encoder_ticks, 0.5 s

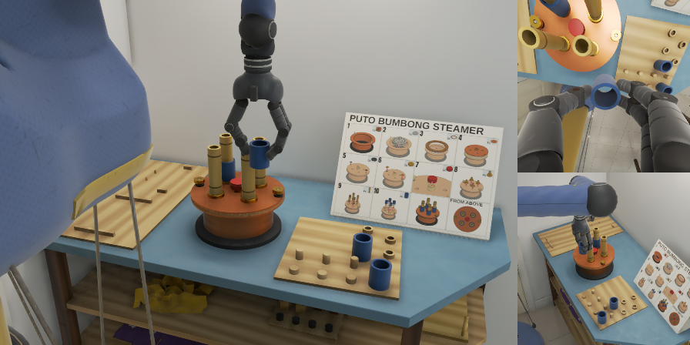R joints 101 36 -116 126 -69 -5 -106, 580 -149 283, 0 -1 -100, 24 -97 1, 38, tips 0 -30 176, 15 30 178, -15 31 178. Torso joints 904. Base. Camera -396 -613 696, 83 39 -40, 43 -90 0
3194,2456,724,3486,1258,1991,843,38,0,-30,176,15,30,178,-15,31,178,904,0,0,2048

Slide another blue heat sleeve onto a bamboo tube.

3219,2316,750,3424,1271,2053,545,24,0,-22,174,15,22,176,-15,24,176,904,0,0,2048
